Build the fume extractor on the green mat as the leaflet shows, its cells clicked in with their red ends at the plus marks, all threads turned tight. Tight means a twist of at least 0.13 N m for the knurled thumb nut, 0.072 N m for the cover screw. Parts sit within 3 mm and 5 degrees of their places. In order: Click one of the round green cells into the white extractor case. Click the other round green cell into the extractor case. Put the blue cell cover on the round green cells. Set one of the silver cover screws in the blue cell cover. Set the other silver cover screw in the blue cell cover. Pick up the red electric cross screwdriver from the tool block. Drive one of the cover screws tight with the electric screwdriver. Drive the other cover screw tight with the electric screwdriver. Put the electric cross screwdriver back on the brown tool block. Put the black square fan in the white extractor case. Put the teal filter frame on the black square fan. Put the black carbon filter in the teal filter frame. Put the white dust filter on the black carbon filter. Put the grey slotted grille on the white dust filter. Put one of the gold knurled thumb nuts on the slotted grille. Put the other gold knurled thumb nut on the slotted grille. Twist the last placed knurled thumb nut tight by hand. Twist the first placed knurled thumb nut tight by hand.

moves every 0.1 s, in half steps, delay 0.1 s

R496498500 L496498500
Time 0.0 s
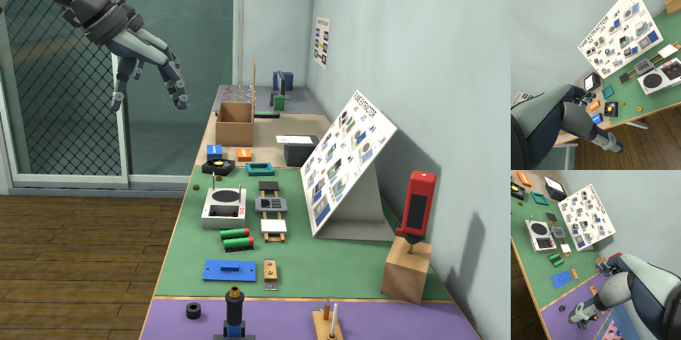C521 R458540416500600499592501540081t513490603i518589604m503590605r489590602e404501351 L439546522499600500409499460081t513510603i518411604m503411605r489410602e351485527

hold
Li501500500r500509501
Lm501500500r500536496
Li502500500m502500500r502554473
Lr502544457
L498500500r502520462
hold
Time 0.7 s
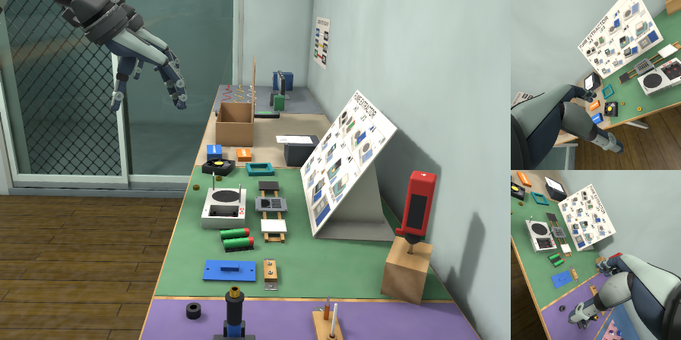C521 R458540416500600499592501540081t513490603i518589604m503590605r489590602e404501351 L439546522499600500409499460081t513510603i520411604m505411605r491466569e351485527

Lr500501494
Lr500499496
hold
Ri501500500r500491501
Rm501500500r500464495
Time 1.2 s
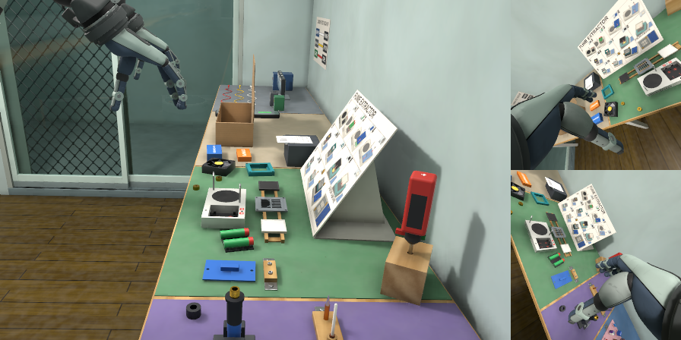C521 R458540416500600499592501540081t513490603i518589604m503590605r489590602e404501351 L440547522499600500409499460081t513511603i520411604m505411605r491466556e351485527

Ri502500500m502500500r502446473
Rr502457456
Rr502481461
Rr501497479
hold
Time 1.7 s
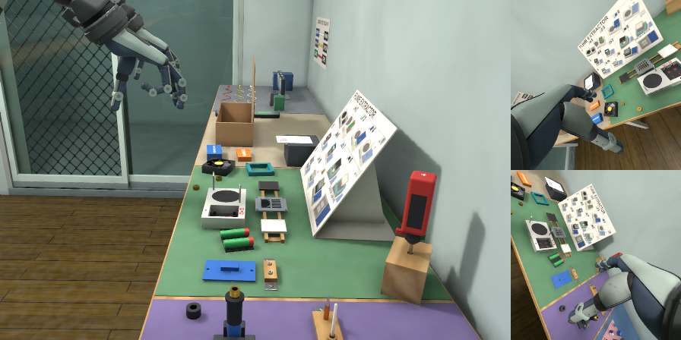C521 R458540416500600499592501540081t513490603i520589604m505590605r491534560e404501351 L440547522499600500409499460081t513511603i520411604m505411605r491466556e351485527

Ri500499501r500500497 Li500501501
R494514503500490500500t500503501i500494501m500496500 L499512492500512500500t500496501i500506501m500504500
R487540508500474500500t500507501i500490501m500493500 L502532480500530500500t500493501i500510501m500507500
R479564511500456500500t500510501i500489500m500490500 L508550463500552500500t500490501i500511500m500510500
R473580513500440498500t500511500m500489500 L512560450500568500500t500490500m500511500
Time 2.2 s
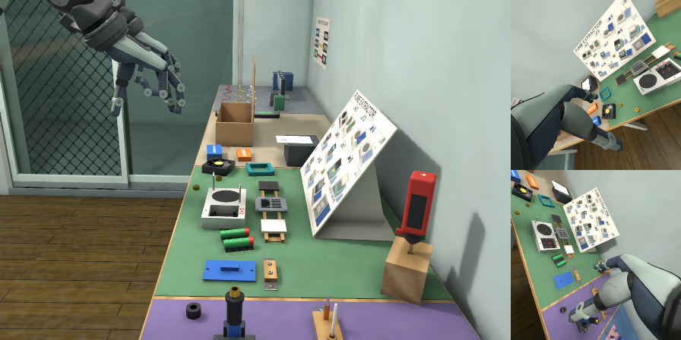C521 R457546417500600499586501551075t513494604i520580607m505584605r492534555e406507347 L440551519499600500404499473075t513505604i520420607m505416605r491466556e351487531

R469586514500432498500t500511500i500494499m500489500 L512566444500576500500t500489500i500506499m500511500
R467588514500430500500t500511500i500493500m500489500 L512568444500578498500t500489500i500507500m500511500
R468592516500428500500t500511500i500490500m500489500 L511572442498580498500t500489500i500510500m500511500
R468598516500428500500t500511500i500489500m500489500 L512580444498580498500t500489500i500511500m500511500
R471606513500434500500t500501500i500499500m500498500 L512594446500576500500t500489500i500511500m500511500
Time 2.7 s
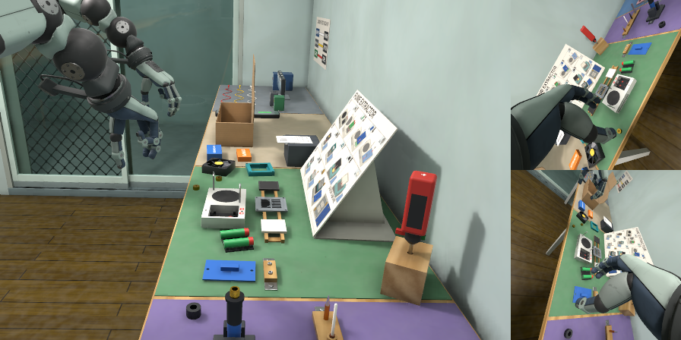C521 R449570421500600499539501592043t513511605i520567605m505567605r492534555e408523340 L444569504500600500409500542044t513489605i520433605m505433605r491466556e360499537

R475612513500442500500t501512498i500495499m500494498r500500499 L510606450500570500500t500490500i500505500m500505500
R477612511500450500500t500499500i500498500m500498500r500500501 L509598459500556498500t500497500i500505500m500505500e564570493
R479610509500458500500t500502500i500495500m500496500r500500501 L505580473498540498500t500497500i500504500m500504500e548560494
R483594508502468500500t500502500i500499500m500499500 L500548486498522498500t500496499i500503499m500503499
R487572506502478500500t501521495i499490498m500491497r500500498 L498518496500508500500t501481494i499510497m500509496r500500498
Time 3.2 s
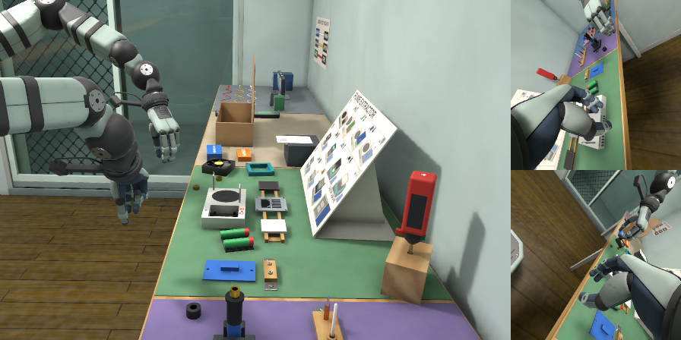C521 R444599424500600499493501600032t513516604i520561605m505561605r492534556e415528344 L447593493500600500441500581024t513479605i520443605m505443605r491466556e374513536

R490544503500488500500t499500500i500499500m500499500r500500499 Lt500499500i500501500m500501500r500501500
Rt500499501i500500501 Lt501491498i500504499m500504499r500500499
R498502500500498498500t499492502i501503501m500503502r500500501 L496498500t499508502i501496501m500496502r500500501
hold
Lt499507502
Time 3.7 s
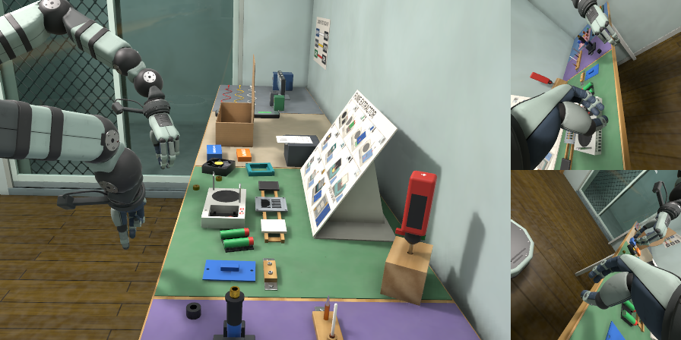C521 R442607424500600500485500599026t513521604i520559605m505559605r492534555e417529346 L447595493500600500442500582013t513472603i520447604m505446604r491466555e374513535

Rt500499500 Li500499501
hold
hold
R496496500 L494498503
hold
R496496500
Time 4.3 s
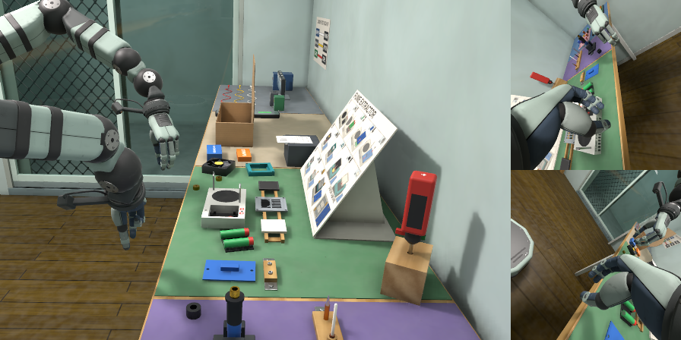C521 R443606424500600500485500599027t512520604i520559605m505559605r492534556e417529346 L447594493500600500442500581020t512477605i520445606m505444605r491466556e374513535

hold
hold
B501500500
B506499502
B515498506
B526497510
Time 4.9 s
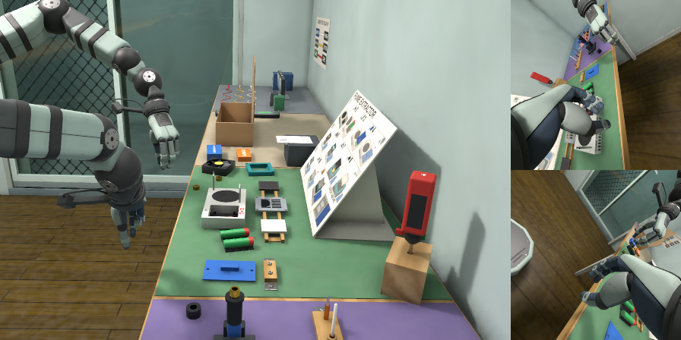C521 R443606425501600500485500599027t512520604i520559605m505559605r492534556e420529348 L447594494500600500442500581020t512477605i520445606m505444605r491466556e376513536

B536496513
B543495515
B548495517
R496498500 B552494519
B553494520
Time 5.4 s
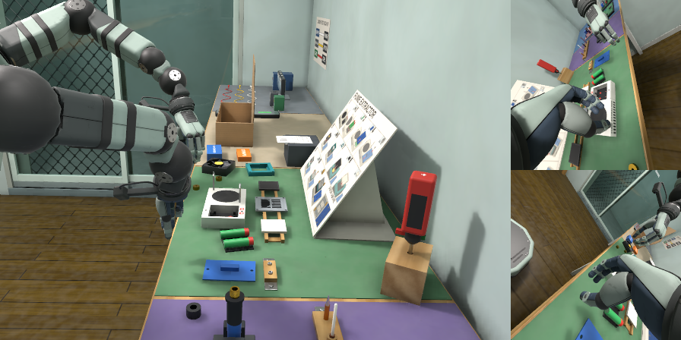C521 R465607438500600500479500598027t512520604i520559605m505559605r492534556e447529360 L465595507499600500437500578020t512477605i520445606m505444605r491466556e392513546

B551495519
B547495517
B542495515
B535496513
B525498509
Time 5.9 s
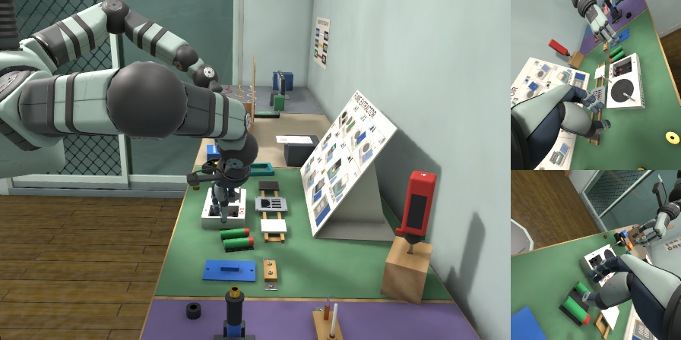C521 R489607455500600500473500596027t512520604i520559605m505559605r492534556e474529375 L484595524499600500433500574020t512477605i520445606m505444605r491466556e408512557

B514498505
hold
hold
hold
hold
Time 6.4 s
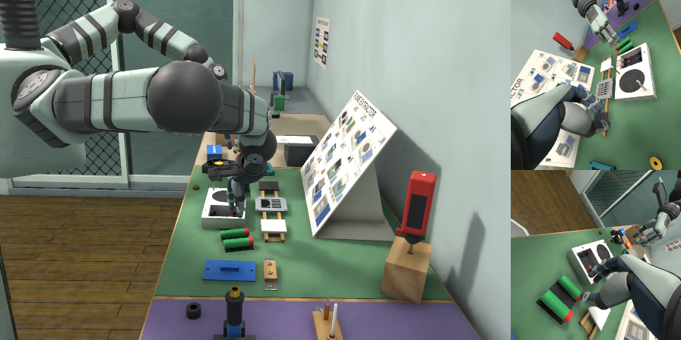C521 R492606458501600500472500596027t512520604i520559605m505559605r492534556e478529377 L487594527500600500432500573020t512477605i520445606m505444605r491466556e410512559

hold
hold
hold
hold
hold
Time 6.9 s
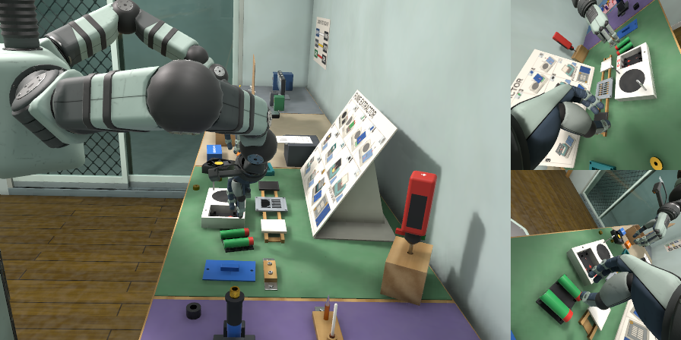C521 R493606458500600500472500596027t512520604i520559605m505559605r492534556e478529377 L488595527500600500432500573020t512477605i520445606m505444605r491466556e410513559

hold
R496512502
R494526503
R494530501
R496524500500500502500
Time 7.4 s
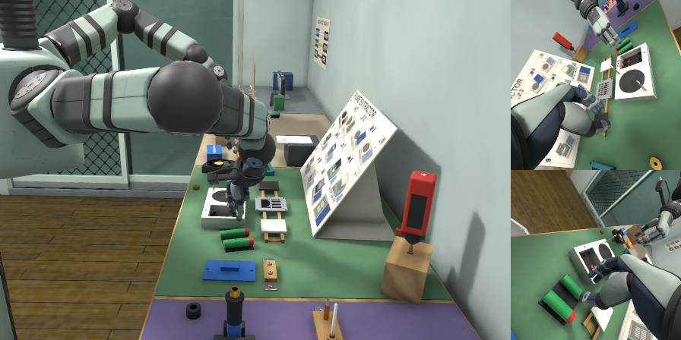C521 R492610458500600500472501596027t512520604i520559605m505559605r492534556e479530378 L488594527500600500432500573020t512477605i520445606m505444605r491466556e411513559

R496512500
hold
hold
R498498500
R498502500
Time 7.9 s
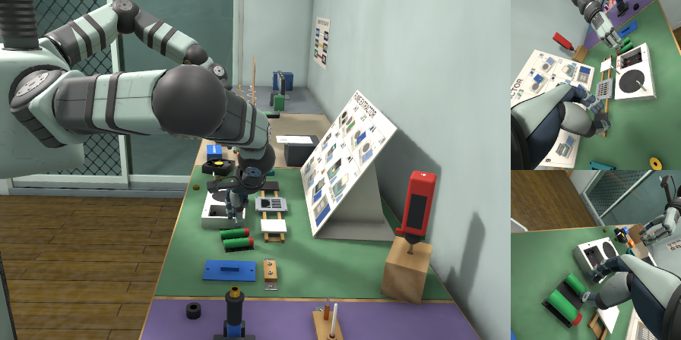C521 R492613458499600500472500596027t512520604i520559605m505559605r492534556e480530379 L488594527500600500432500573020t512477605i520445606m505444605r491466556e410513559

R498516500500502498500
R498532502500504498500
R498538502
R498532500
R498518500
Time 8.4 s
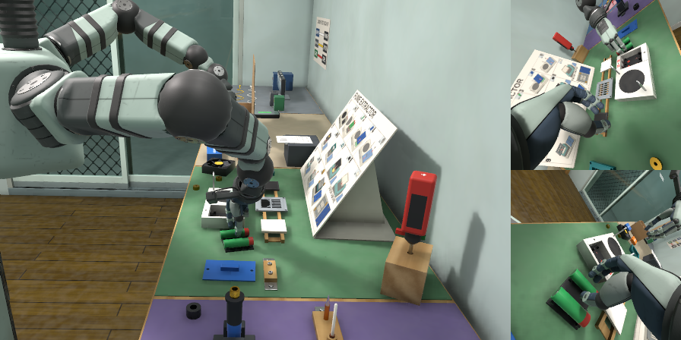C521 R492620458500600500473500596026t512520604i520559605m505558605r492534556e481532381 L488594527500600500432500573020t512477605i520445606m505444605r491466556e411513559

R496506500
hold
Rm500503500
Rt500501500i500498500m500500501
Rt500505500i500495500m500496501
Ri500495500
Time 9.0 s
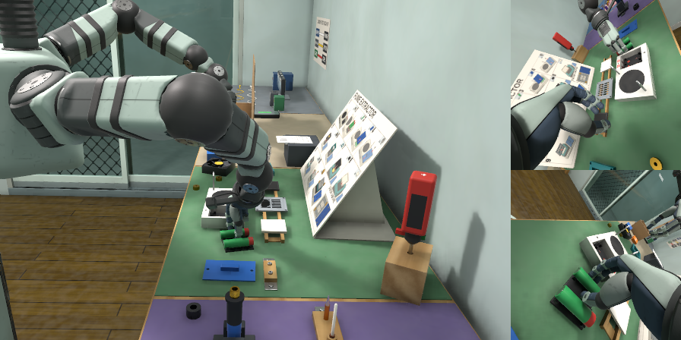C521 R492621458500600500474500596023t512521604i520557605m505556606r492534556e482533381 L488594527500600500432500573020t512477605i520445606m505444605r491466556e411513559

Rt500505500i500495500m500494500
Rt500504500i500495500m500494499
Rt500499500i500495500m500499499
Rt500502499i500499499m500498499
Rt501509498i499497499m500496499r500500499
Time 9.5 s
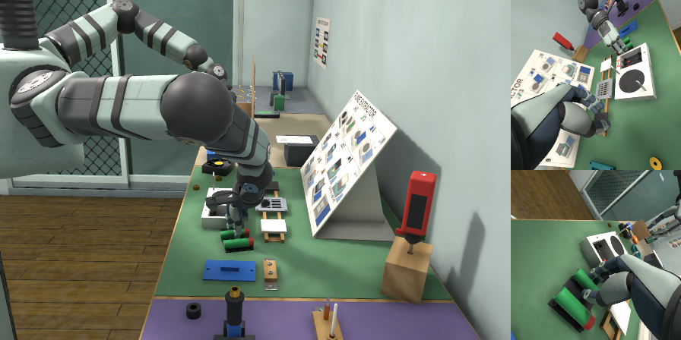C521 R492621458500600500473500596016t512523605i520551606m505552605r492534556e482533381 L488594527500600500432500573020t512477605i520445606m505444605r491466556e410513559

Rt501515496i499496498m500494498r500500497
Rt501516495i499494498m500493497
R498494500i499493498m499492497
R496480504500502500500t501514496r500500498
R493462511500504500500r500500498
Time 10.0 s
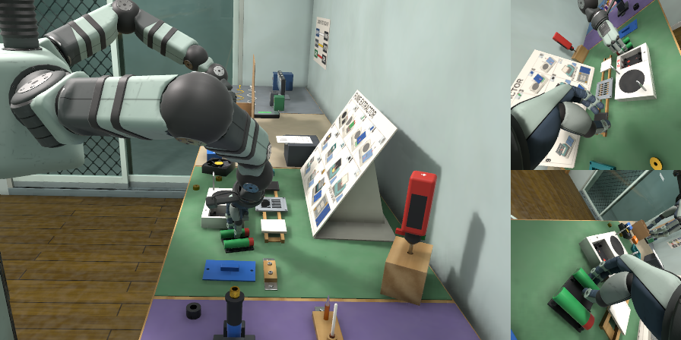C521 R492619459500600500474500597013t513526604i520552605m505551606r492534552e481532381 L488594527500600500432500573020t512477605i520445606m505444605r491466556e410513559

R486456534500512500500r500500498
R479460559500520500500
R471472576500526500500r500500498
R469482582500528500500
R472492572502524500500e525494561
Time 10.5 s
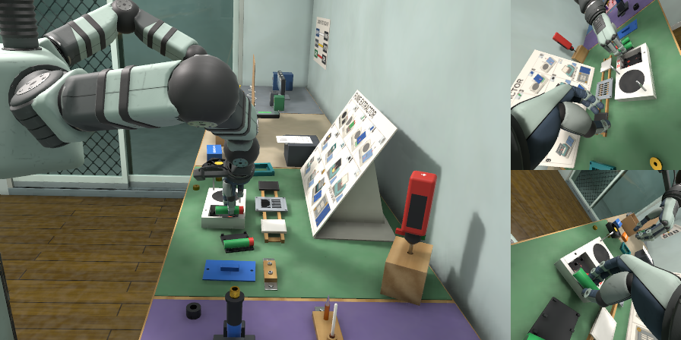C521 R487611474500600499492501600013t513525604i520552605m505551606r492534549e485527389 L488594527500600500432500573020t512477605i520445606m505444605r491466556e410513559

R478498555502518498500r500501498e520500550
R487500530
hold
hold
Rr500501499
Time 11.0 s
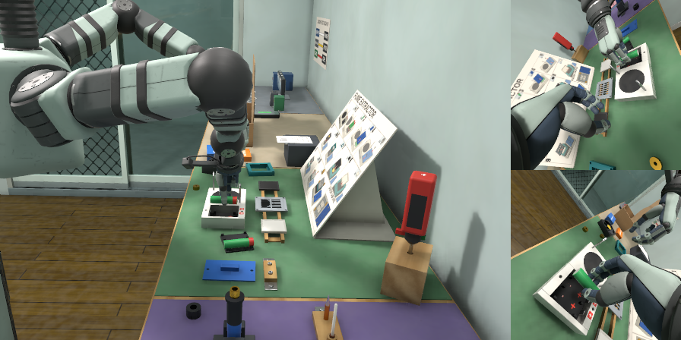C521 R485611481501600500500500600013t513525604i520552605m505551606r492535548e487527396 L488594527500600500432500573020t512477605i520445606m505444605r491466556e410512559

hold
hold
hold
R498500498
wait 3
R498508500500500498500
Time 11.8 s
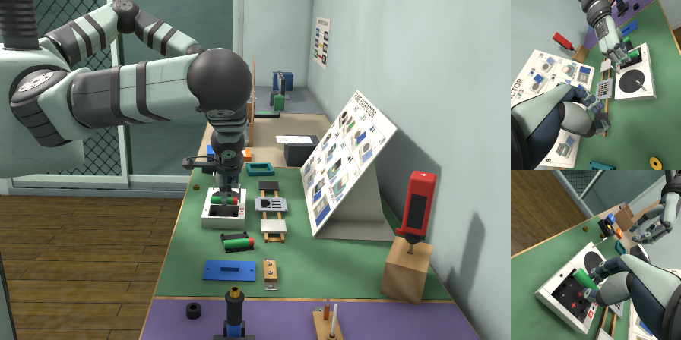C521 R485611481501600500500500600013t513525604i520552605m505551606r491536547e487527396 L488594527500600500432500573020t512477605i520445606m505444605r491466556e410513559

R500516502499498494500
R500520502499496494500
R498518500
R498512500
hold
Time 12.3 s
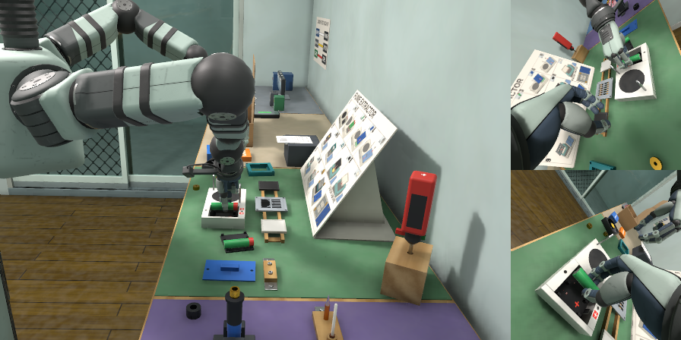C521 R485616481504600500498500600013t513525604i520551605m505550605r491536547e488529397 L488594527500600500432500573020t512477605i520445606m505444605r491466556e411512559

hold
hold
Rt500511497i499495499m500495498
Rt500504499i500499499m500498499
Rt500499500i500501500m500501500
hold
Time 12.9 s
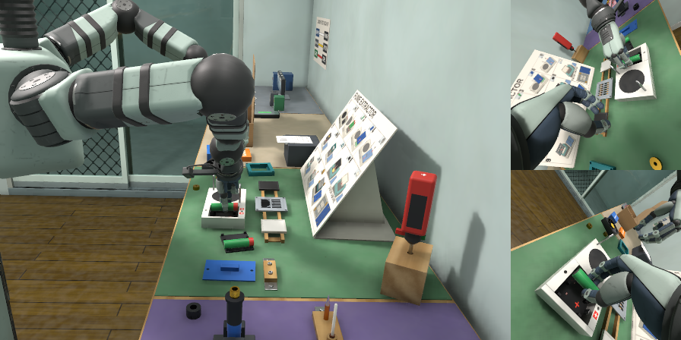C521 R485616481504600500498500600014t512523605i520551605m505550605r491536547e488529398 L488594527500600500432500573020t512477605i520445606m505444605r491466556e411513559

Ri500502500m500502500
Rt500500499
Rt500498500i500505501m500505501
Rt500497500i500507501m500507501
Rt501497500i500508501m500508501
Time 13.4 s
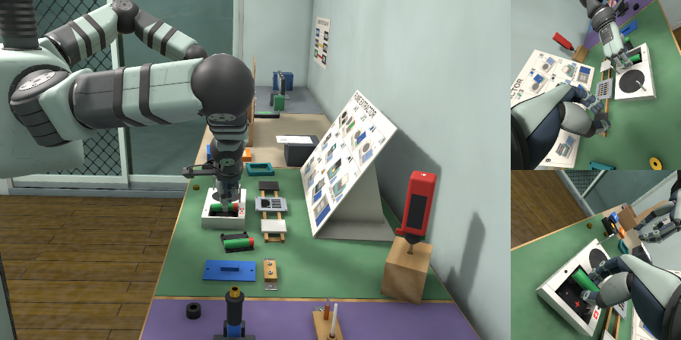C521 R485616481504600500498500600018t512521605i520552605m505551604r491536547e488529397 L488594527500600500432500573020t512477605i520445606m505444605r491466556e411513559

Rt500499500i501508501
Rt500501500i501508501m500507502
Ri501509501m499507502
R498498504i501509501m499507503
R498490502500504504500i501509502m499507503
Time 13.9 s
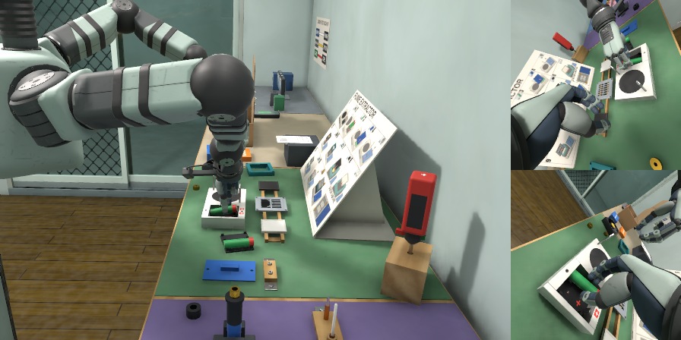C521 R485616481504600500498500600022t512520605i520555604m504555604r491536547e488529397 L488594527500600500432500573020t512477605i520445606m505444605r491466556e411513559

R500482502499506508500i501509502m500507503
R500484500i501504501
Ri500497499m501499499r500499503
R496496498i499495499m501497498r500499504
Rr500499504
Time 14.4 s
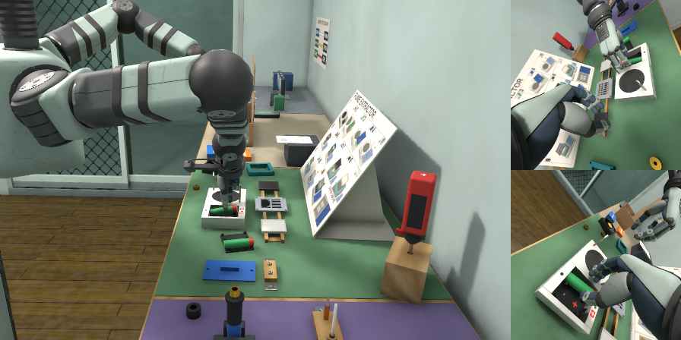C521 R485613481500600499500501600027t512520605i520560605m505560606r492535549e488527397 L488594527500600500432500573020t512477605i520445606m505444605r491466556e410513559

Rt500502500m501497499r500499506
R498502500t500505500i500496500m501495500r500499505
Rt500505500i500496500m500495500
R498504500t500505500i500495500m500495500
R498504500t500505500i500495500m500495500
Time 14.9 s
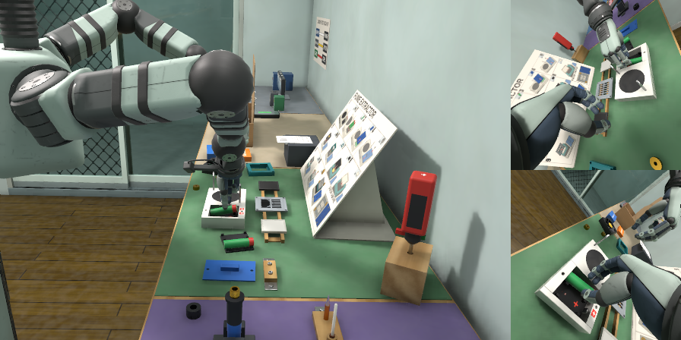C521 R485614481500600499500501600016t513525605i520554605m505554605r492534555e488528397 L488594527500600500432500573020t512477605i520445606m505444605r491466556e410513559

R498504500t500505500i500495500m500495500
R498502500t500505500i500495500m500495500
R498504500t500504499i500498500m500498499
R498506498t502517493i499492497m499492496r500500499
R498510498t501513495i499494498m499494497r500500497
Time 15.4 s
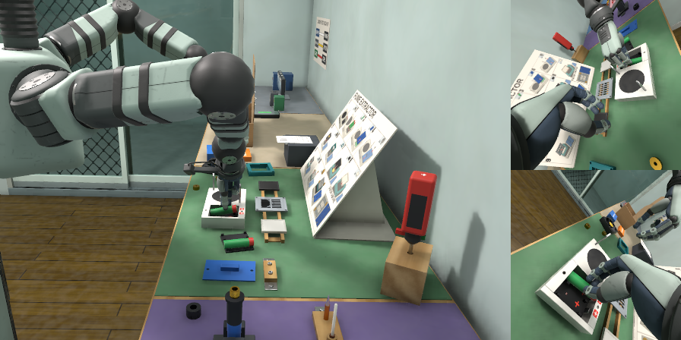C521 R485615481500600500500500600003t513532604i520547605m505549605r492534555e488528397 L488594527500600500432500573020t512477605i520445606m505444605r491466556e411512559

R496514498t500506499i500499500m500496499
R496520500t501505499
R498522500r500501499
R498508498i500501500
R496500496
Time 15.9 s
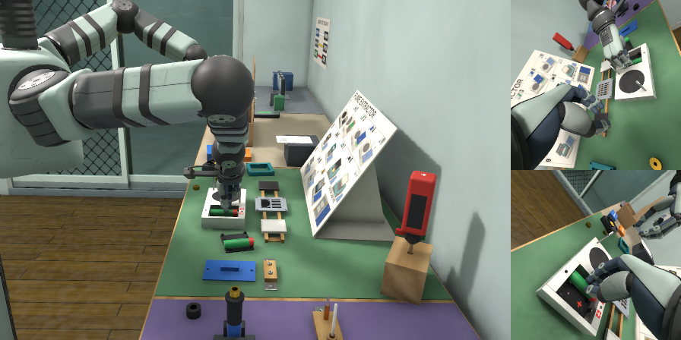C521 R485617481501600500500500600001t512533604i519546605m505546604r492534552e489529398 L488594527500600500432500573020t512477605i520445606m505444605r491466556e411513559

R486496498t501505498
R476496499
R480504498
R490514499t501502499i500499500m500499499r500500499
R496520500r500500498
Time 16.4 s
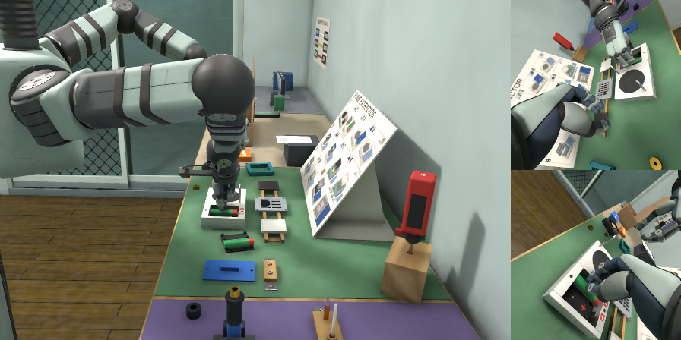C521 R482616481500600500500500600000t512536602i519546604m505545604r492535552e489529398 L488594527500600500432500573020t512477605i520445606m505444605r491466556e410512559

R498524500m500499500
R498526498
R498524498498500502500r500500501
R498512498
R502502498r500500502
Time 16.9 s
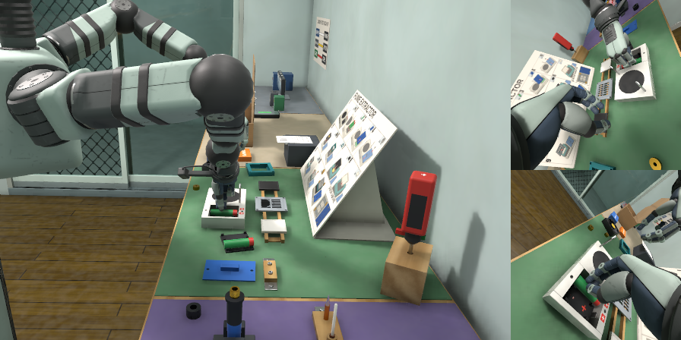C521 R482617481500600500500500600000t512536602i519545604m505545604r492534551e489529398 L488594527500600500432500573020t512477605i520445606m505444605r491466556e411513559

R518498498
R534496498
R528504499
R510514499
R500520498t499494502i500501501m500503501r500499503
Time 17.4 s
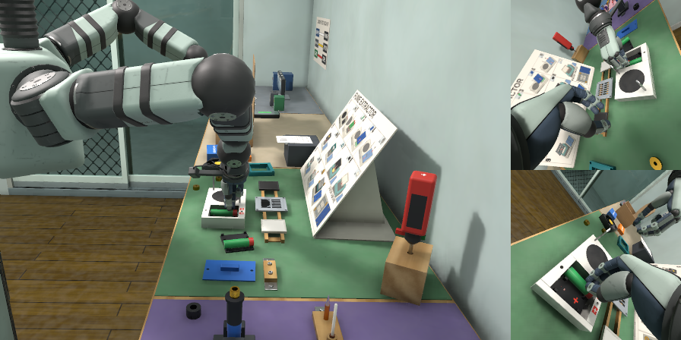C521 R488616481500600500500500600000t514537602i519546604m505545604r492535552e488529398 L488594527500600500432500573020t512477605i520445606m505444605r491466556e410512559

R500526498t498493503
Rt498492503e505520505
Rt498492503r500500501
Rt498491503
R500528496t497491503m500501501
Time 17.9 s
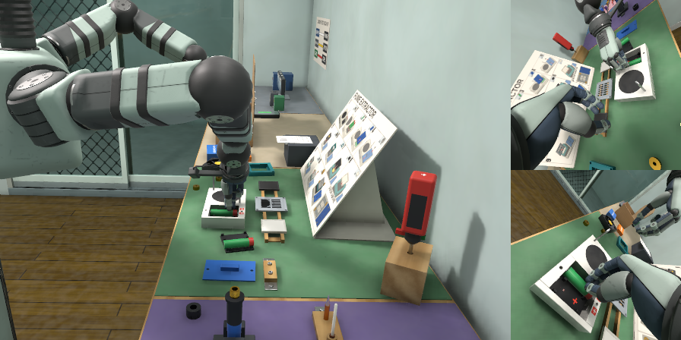C521 R488616481500600501500499600000t514535603i519547605m505547605r492534555e489530398 L487594527500600500432500573020t512477605i520445606m505444605r491466556e411513559

R500524496t497487503i500503500m500504501
R499504494t496483503i500507500m500509501
R499484490t496477502i500510500m500514501
R502470482502496500500t498484500i500510500m500518501
R504468463502490500500t501497499m500511500
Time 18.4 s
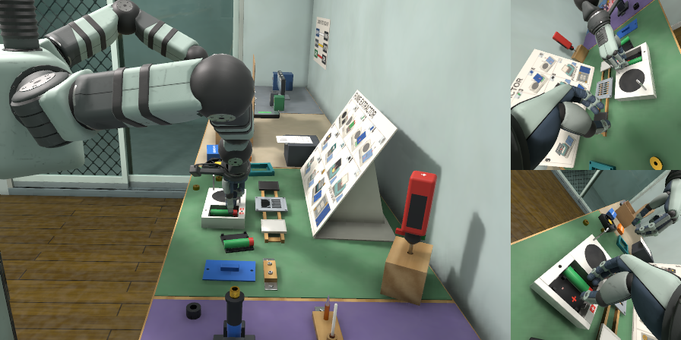C521 R489614480499600500499500600030t511515606i519556605m505559605r492534555e487528395 L488595527499600500432500573020t512477605i520445606m505444605r491466556e411513559

R508478433500482500500t502504499m500502500
R516488410500474498500m500497500
R520498399500472500500m500496500
R521506401500472500500
R516510418498476500500t500501500
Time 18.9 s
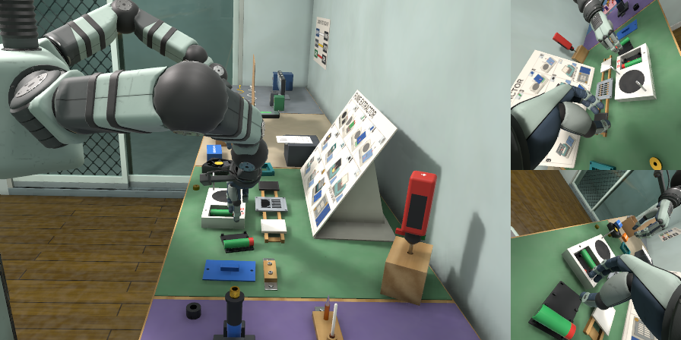C521 R493611457500600501478499598028t512519605i519559605m505560605r492534555e478531376 L488594527500600500432500573020t512477605i520445606m505444605r491466556e410513559

R511510438498482500500
R504506467
hold
R498498498
R498498500
